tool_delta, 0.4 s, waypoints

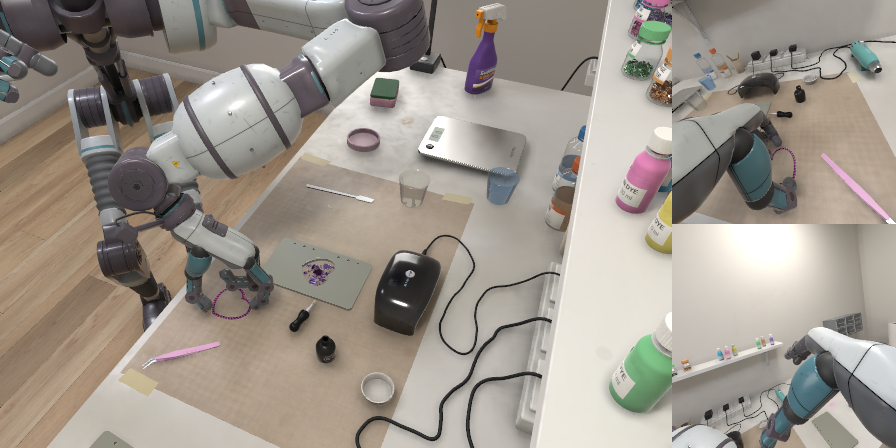R -335 260 512, 82 58 -1, 27 -38 -88, 119, tips 21 -14 152, 30 130 154, 6 130 155. L -177 688 522, -1 97 -26, -100 -3 -5, 38, tips 22 -18 143, 22 -98 144, 9 -54 93. Camera 700, 0 69 72, 100 0 0

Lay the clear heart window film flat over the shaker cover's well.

R500500500 L497500512500500500501t500500500i500500500m500500499
